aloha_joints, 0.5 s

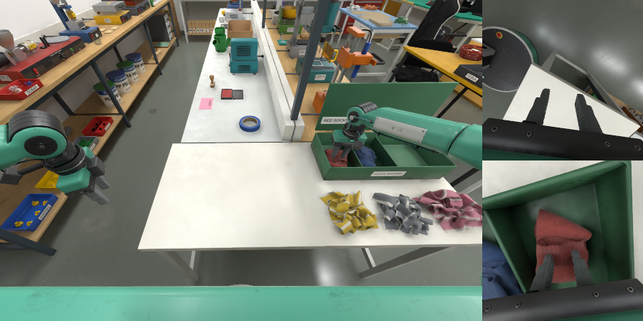R joints 84 50 -103 75 -89 72 -152, 672 -418 50, 0 0 -100, 7 100 0, 29. L joints 120 82 -122 133 92 -86 -18, 397 374 196, 1 0 -100, 93 38 1, 40. Torso joints 692. Base. Head 0 49. Camera 133 0 630, 66 0 -75, 0 -100 0
[2.103, 1.430, -2.123, 2.323, 1.598, -1.494, -0.310, 0.37, 1.471, 0.880, -1.792, 1.302, -1.556, 1.263, -2.649, 0.26, 0.692, 0.000, 0.000, 0.000, -0.001, 0.849]

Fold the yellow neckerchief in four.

[2.103, 1.430, -2.123, 2.323, 1.598, -1.494, -0.310, 0.37, 1.537, 0.900, -1.767, 1.335, -1.543, 1.348, -2.642, 0.31, 0.692, 0.000, 0.000, 0.000, -0.001, 0.848]
